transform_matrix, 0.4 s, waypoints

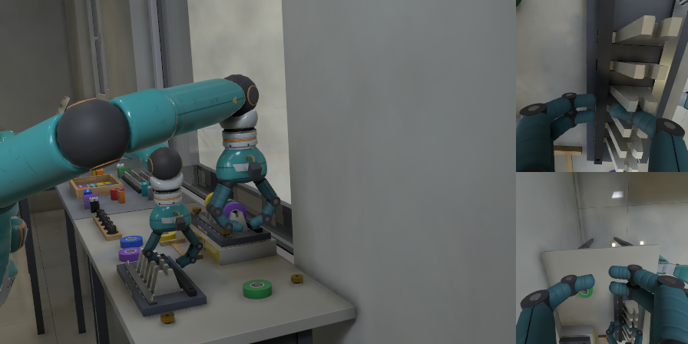R 538 -333 190, 0 -1 -100, -100 0 0, 17, tips 0 -18 130, 12 16 130, -12 16 130. L 476 -29 39, 1 0 -100, -100 -1 -1, 16, tips 0 17 128, 12 -16 131, -12 -16 131. Base. Camera 182 -1313 487, 36 91 -18, 92 -38 -6
right matrix: 0.000 -1.000 0.001 0.538 -1.000 0.000 -0.010 -0.333 0.010 -0.001 -1.000 0.190; gripper: 0.017; thumb: 0.000 -0.018 0.130; index: 0.012 0.016 0.130; middle: -0.012 0.016 0.130
left matrix: 0.009 -1.000 0.009 0.476 -1.000 -0.009 0.005 -0.029 -0.005 -0.009 -1.000 0.039; gripper: 0.016; thumb: 0.000 0.017 0.128; index: 0.012 -0.016 0.131; middle: -0.012 -0.016 0.131
base: 0.000 0.000 0.000

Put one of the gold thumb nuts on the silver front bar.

right matrix: -0.001 -1.000 0.001 0.538 -1.000 0.001 -0.010 -0.333 0.010 -0.001 -1.000 0.190; thumb: 0.000 -0.017 0.130
left matrix: 0.010 -1.000 0.010 0.477 -1.000 -0.010 0.008 -0.029 -0.007 -0.010 -1.000 0.103; thumb: 0.000 0.017 0.129
